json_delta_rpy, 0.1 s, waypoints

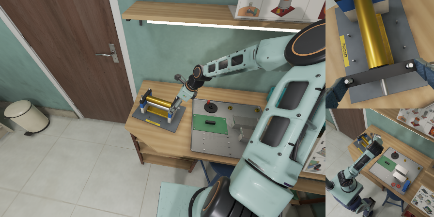R 538 154 130, 12 39 -91, 96 -28 0, 123. Base. Camera -4 146 737, 63 9 -77, 14 -99 0

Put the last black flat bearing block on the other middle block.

{"arm": {"position": {"x": 0.5, "y": -0.1, "z": -1.1}, "rotation": {"roll": 0.0, "pitch": -0.2, "yaw": -0.4}, "grip": 0.82}, "base": {"forward": -0.4, "left": 0.2, "turn_left": 0.0}}
